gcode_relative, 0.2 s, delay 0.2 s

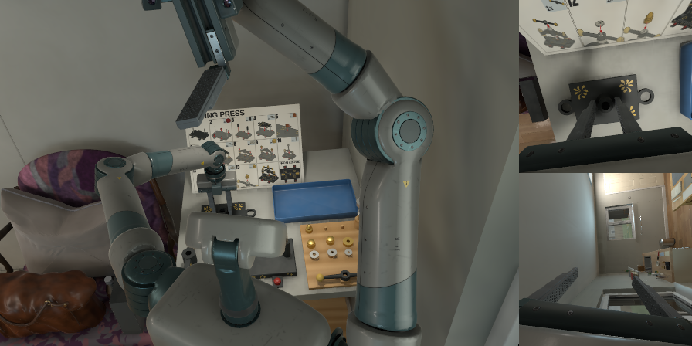R -2 -6 1904, -93 -35 9, 1 -25 -97, 128. L 628 487 885, 0 0 -100, 53 -85 0, 44. Base. Camera -316 -307 2119, 63 41 -66, 49 -87 -7

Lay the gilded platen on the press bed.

T2 G91 G1 X0.0 Y0.2 Z0.8 A-0.1 B0.2 C0.2 S23.7
